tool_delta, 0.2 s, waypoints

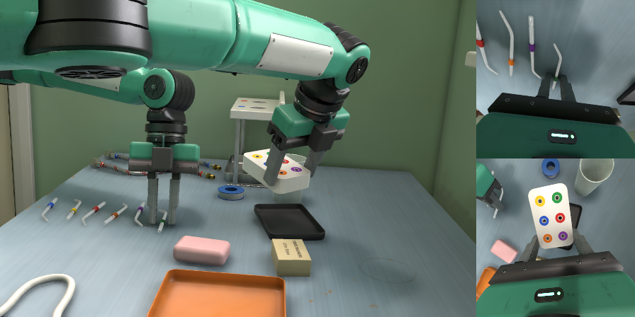R 93 218 790, -18 90 39, 84 -6 54, 67. L -110 307 804, 1 97 -26, 100 0 1, 20. Camera 322, 1 24 97, 100 -5 0

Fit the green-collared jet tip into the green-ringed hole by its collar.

R500500500500500500490 L500500502500500500480
